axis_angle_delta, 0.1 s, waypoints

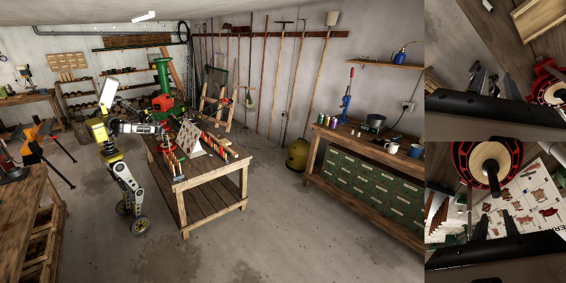R 480 -116 985, 43 -45 -78, 74 67 2, 32. L 422 169 914, -1 0 -100, 46 -89 0, 38. Base. Camera -452 -1819 1878, 60 64 -48, 71 -70 -5

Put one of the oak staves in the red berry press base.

right position: -5.2 -4.3 2.0; rotation: 0.50 0.29 -0.82 15.6; gripper: 2.8
left position: 0.0 -0.1 0.0; rotation: 0.55 -0.83 0.08 0.5
